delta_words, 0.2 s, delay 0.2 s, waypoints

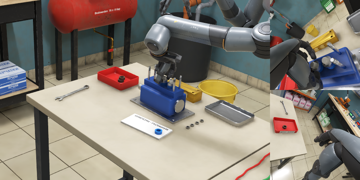R 207 525 1915, 0 100 0, -100 0 3, 96, tips 17 -13 122, 29 106 123, 6 107 125, -18 107 121. L 141 676 1525, -12 99 7, -47 0 -88, 19, tips 17 -22 108, 26 -71 109, 6 -44 74, -13 -40 66. Base. Camera 787, 2 43 90, 100 -5 0

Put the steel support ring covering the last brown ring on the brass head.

R right 1 L up 15 tipaway 0 open 1t499501500i499500500m500500500r500500500 B500500500
